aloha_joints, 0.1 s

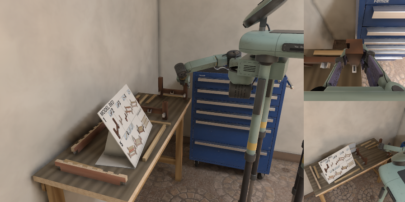R joints 74 105 -94 119 -121 105 119, 681 -286 129, 17 -74 -65, -97 -23 0, 30. Torso joints 619. Base. Camera -53 1269 660, 52 -77 -36, -83 -55 -2
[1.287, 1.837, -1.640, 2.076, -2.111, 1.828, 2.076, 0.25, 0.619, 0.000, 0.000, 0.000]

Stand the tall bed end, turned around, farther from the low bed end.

[1.283, 1.860, -1.676, 2.083, -2.108, 1.789, 2.115, 0.00, 0.619, 0.000, 0.000, 0.000]
